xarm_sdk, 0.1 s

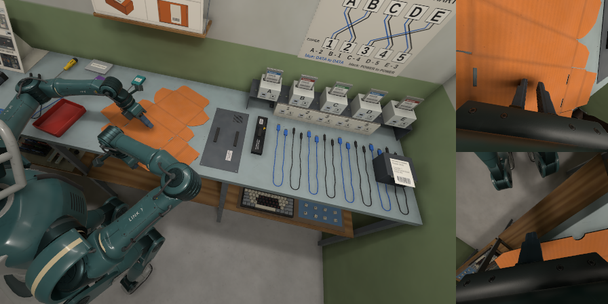R 339 -11 2, 6 0 -100, 3 100 0, 0. L 508 83 21, 18 -43 -88, -9 -90 42, 20. Base. Camera 211 -493 779, 45 25 -86, 59 -81 8
right.set_servo_cartesian([338.9, -11.0, 2.3, 179.7, 3.5, 178.3])
right.set_gripper_position(0)
left.set_servo_cartesian([508.3, 83.3, 21.3, 154.6, -11.8, -0.2])
left.set_gripper_position(152)
base.move(0.0, 0.0, 0.0)

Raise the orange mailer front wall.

right.set_servo_cartesian([348.8, -9.8, 18.1, 179.7, 10.6, 178.3])
right.set_gripper_position(7)
left.set_servo_cartesian([507.0, 82.1, 9.4, 154.7, -10.9, -0.4])
left.set_gripper_position(158)
base.move(0.1, -0.2, 0.0)
